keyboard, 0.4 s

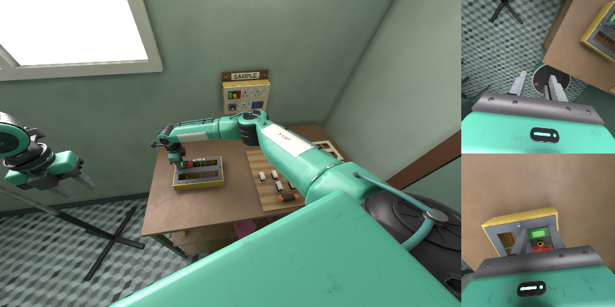R -264 647 494, 0 100 1, -12 -1 99, 43. L -433 397 213, 0 100 0, 92 1 40, 48. Base. Head -24 49. Camera 714, 0 75 66, 100 0 0

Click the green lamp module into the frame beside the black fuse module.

R> r6 w1 x10 L> w1
